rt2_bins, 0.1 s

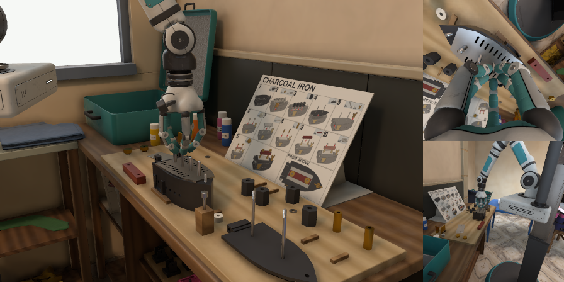R 493 11 142, 0 0 -100, -19 98 0, 18, tips 0 -17 147, 16 -5 147, 10 14 146, -10 14 147, -17 -5 146. Base. Camera 473 -900 428, 10 95 -29, 99 -10 -1

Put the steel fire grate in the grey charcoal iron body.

0 128 128 125 128 128 128 226 128 128 128 128 128 128 128 128 128 128 128 128 128 128 128 128 128 128
